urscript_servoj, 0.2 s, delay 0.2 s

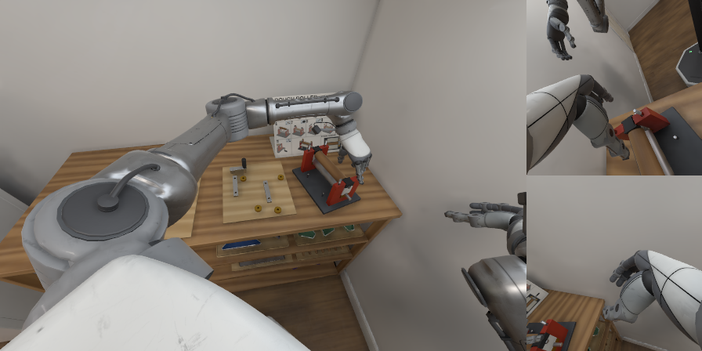R joints 27 35 -30 140 6 -101 111, 588 -188 307, 50 50 -70, 70 -71 -1, 50, tips 13 18 134, 25 84 135, 6 84 136, -11 84 132. L joints 68 41 -58 81 110 -70 -76, 690 78 197, 19 -13 -97, 47 88 -3, 67, tips 9 7 134, 16 -105 136, 6 -47 80, -11 -44 72. Torso joints 851. Base. Head 36 47. Camera 122 45 690, 55 40 -73, 59 -81 0
servoj([0.4665, 0.6186, -0.5263, 2.4501, 0.1050, -1.7653, 1.9369]) # right
rq_move(133) # right
set_thumb([0.013, 0.018, 0.134]) # right
set_index([0.025, 0.084, 0.135]) # right
set_middle([0.006, 0.084, 0.136]) # right
set_ring([-0.011, 0.084, 0.132]) # right
servoj([1.1878, 0.7143, -1.0198, 1.4167, 1.9128, -1.2194, -1.3347]) # left
rq_move(90) # left
set_thumb([0.009, 0.007, 0.134]) # left
set_index([0.016, -0.105, 0.136]) # left
set_middle([0.006, -0.047, 0.080]) # left
set_ring([-0.011, -0.044, 0.072]) # left
set_torso([0.851])
set_base([0.000, 0.000, 0.0000])
set_head([0.6301, 0.8191])

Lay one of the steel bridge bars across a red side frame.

servoj([0.4648, 0.6191, -0.5259, 2.4493, 0.1048, -1.7628, 1.9367]) # right
set_index([0.025, 0.083, 0.136]) # right
servoj([1.0650, 0.9633, -1.0394, 1.7252, 1.7886, -1.0146, -0.9338]) # left
rq_move(142) # left
set_thumb([0.012, -0.011, 0.130]) # left
set_index([0.016, -0.096, 0.135]) # left
set_base([0.000, 0.000, -0.0002])
set_head([0.6281, 0.8191])
